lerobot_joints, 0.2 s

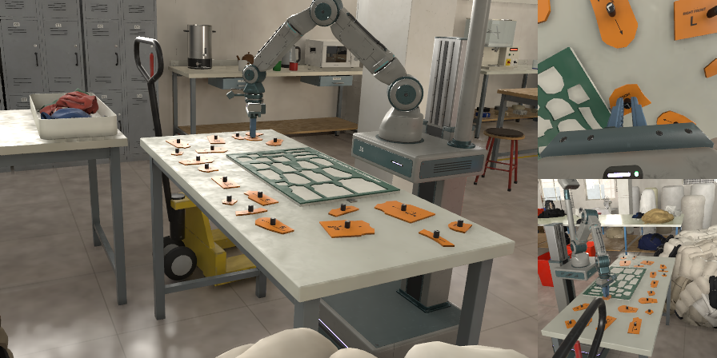R joints 36 42 -12 97 12 42 -34, 448 -380 887, 0 0 -100, -33 -94 0, 13. Torso joints 536. Base. Camera 1275 1431 1329, -43 -85 -30, -90 44 4
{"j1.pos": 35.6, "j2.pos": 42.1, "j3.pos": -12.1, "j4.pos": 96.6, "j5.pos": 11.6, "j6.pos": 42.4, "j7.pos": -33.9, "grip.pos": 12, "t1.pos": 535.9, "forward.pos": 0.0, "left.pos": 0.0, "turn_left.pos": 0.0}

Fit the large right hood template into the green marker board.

{"j1.pos": 30.6, "j2.pos": 36.3, "j3.pos": -12.8, "j4.pos": 106.1, "j5.pos": 11.3, "j6.pos": 39.1, "j7.pos": -29.4, "grip.pos": 0, "t1.pos": 535.8, "forward.pos": 0.0, "left.pos": 0.0, "turn_left.pos": 0.0}
